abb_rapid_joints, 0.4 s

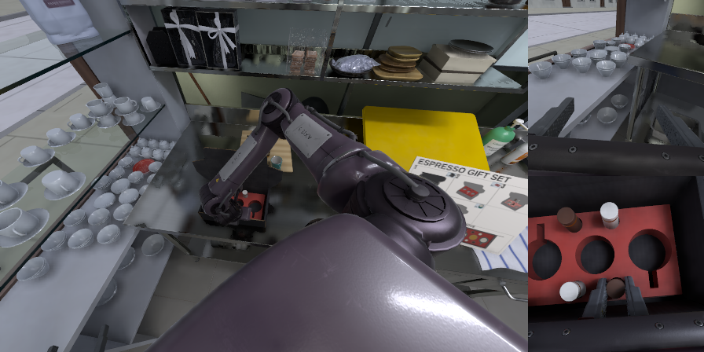R joints 86 24 -129 102 -67 -32 43, 423 -199 896, 27 -33 -91, -77 -64 0, 22. L joints -40 57 -13 94 21 25 -135, 407 373 909, 90 -33 -29, -35 -94 -4, 110. Torso joints 873. Base. Head -42 52. Camera 110 -48 1577, 46 -41 -79, -67 -74 0
T_ROB_R: MoveAbsJ [85.6,23.6,-129.5,102.4,-67.1,-31.8,42.5], vmax, fine, tool0;
T_ROB_R: g_MoveTo 22.0;
T_ROB_L: MoveAbsJ [-40.1,56.8,-13.3,93.7,20.7,24.6,-134.8], vmax, fine, tool0;
T_ROB_L: g_MoveTo 110.0;
Set_torso [872.9];
Set_base [0.0,0.0,0.0];
Set_head [-42.0,52.0];

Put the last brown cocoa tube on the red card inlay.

T_ROB_R: MoveAbsJ [85.2,23.8,-129.1,102.1,-67.3,-32.0,42.2], vmax, fine, tool0;
T_ROB_R: g_MoveTo 37.0;
Set_base [0.1,-0.2,0.0];
Set_head [-41.9,52.0];
